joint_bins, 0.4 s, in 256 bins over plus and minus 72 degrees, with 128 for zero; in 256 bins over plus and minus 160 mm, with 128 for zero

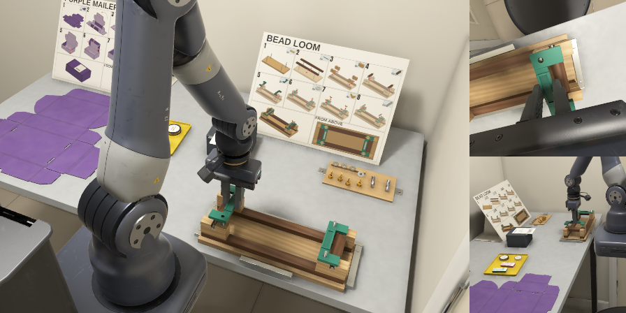R joints 20 22 125 0 33 161, 311 -90 100, -1 0 -100, 0 100 0, 18. Torso joints 539. Base. Camera -317 -341 789, 72 28 -64, 38 -92 2

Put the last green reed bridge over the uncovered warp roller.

128 132 129 128 124 128 0 128 128 128 128
